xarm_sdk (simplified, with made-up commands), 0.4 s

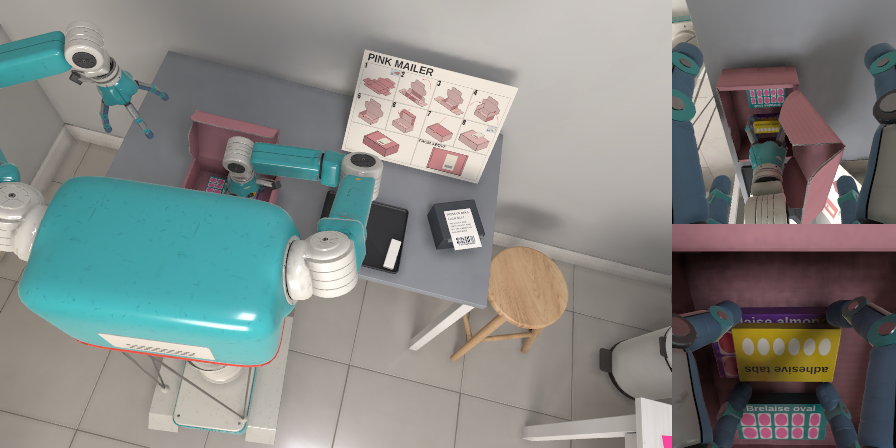R 347 -47 31, 1 -1 -100, -64 77 -1, 78, tips 0 -46 123, 45 0 123, 0 45 123, -46 0 123. L 393 197 285, 6 -19 -98, 78 63 -7, 126, tips 0 72 123, 73 0 123, 0 -73 123, -73 0 123. Base. Camera -271 -241 1256, 43 -5 -90, 11 -99 10
right.set_servo_cartesian([347.4, -47.4, 31.3, -179.3, 0.3, -140.3])
right.set_gripper_position(523)
right.move_thumb(0.0, -45.7, 123.0)
right.move_index(45.4, 0.0, 123.0)
right.move_middle(0.0, 45.3, 123.1)
right.move_ring(-45.6, 0.0, 122.9)
left.set_servo_cartesian([393.1, 197.3, 284.5, -175.7, 10.5, 129.7])
left.set_gripper_position(850)
left.move_thumb(0.0, 72.3, 122.8)
left.move_index(72.6, 0.0, 122.9)
left.move_middle(0.0, -72.9, 123.2)
left.move_ring(-72.6, 0.0, 122.8)
base.move(0.0, 0.0, 0.0)

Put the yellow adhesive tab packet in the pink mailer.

right.set_servo_cartesian([337.5, -46.9, 100.4, -179.3, 0.3, -140.3])
right.set_gripper_position(530)
right.move_thumb(0.0, -46.3, 123.0)
right.move_index(46.5, 0.0, 123.0)
right.move_middle(0.0, 46.1, 123.1)
right.move_ring(-46.4, 0.0, 122.9)
left.move_index(71.8, 0.0, 123.0)
left.move_middle(0.0, -72.0, 123.1)
left.move_ring(-72.2, 0.0, 122.8)
